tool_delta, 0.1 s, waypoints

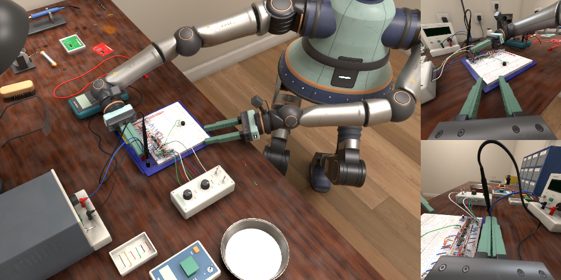R -164 776 603, 56 20 -81, -82 0 -57, 1. L 15 797 682, -96 28 -5, -6 0 100, 36. Camera 817, 2 77 64, 100 -2 0

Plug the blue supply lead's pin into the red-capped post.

R494502500499500501499 L486498502500495500500
